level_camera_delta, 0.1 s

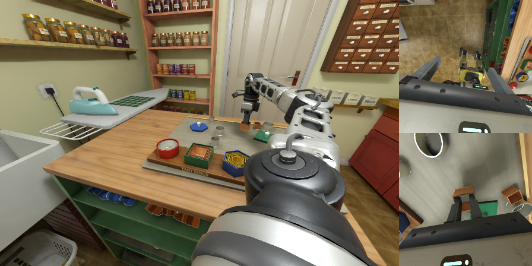R 238 297 619, -1 100 -1, 53 2 85, 19. L -367 -71 -69, 0 100 0, 51 0 86, 110. Base. Head -59 30. Camera 385, 0 49 87, 100 0 0

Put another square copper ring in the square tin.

R465485469500495500501 L500500500 B500500500 E500500
